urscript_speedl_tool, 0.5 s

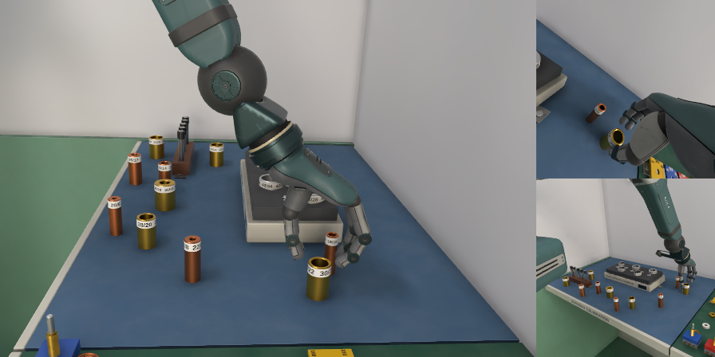R 79 293 548, 0 100 0, 99 0 -12, 38, tips 15 20 124, 24 73 125, 6 73 125. Camera 356, 2 34 94, 100 -5 0

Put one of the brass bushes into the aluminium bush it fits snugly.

speedl(in_tool([0.000, 0.000, 0.016, 0.00, 0.00, 0.00]), a=5)
rq_move(158)
set_thumb([0.000, 0.003, 0.001])
set_index([0.000, -0.004, 0.000])
set_middle([0.000, -0.004, 0.000])
